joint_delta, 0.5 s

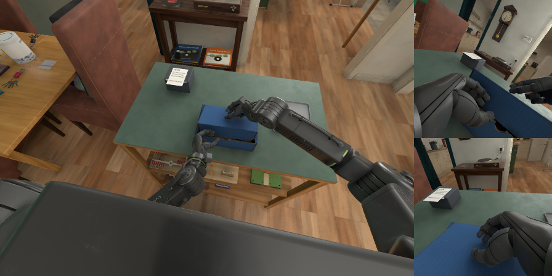R joints 46 32 -67 101 37 -51 88, 525 13 114, -8 67 -74, 98 -8 -18, 21, tips 14 23 104, 20 57 105, 5 57 105, -8 33 55, -18 33 50. L joints -16 14 -36 118 -55 -44 137, 430 50 91, 71 -61 -37, -65 -76 0, 18, tips 12 -24 105, 20 -53 105, 5 -54 106, -8 -34 56, -18 -33 50. Torso joints 776. Base. Camera 116 13 629, 49 10 -87, 20 -98 0

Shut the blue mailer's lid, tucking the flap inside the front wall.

R455502508516405526540502t497498500i500500500m500500500r500500500l500500499 L503500500499505500497503t500500500i500497501m501497500l500500500 B500500500
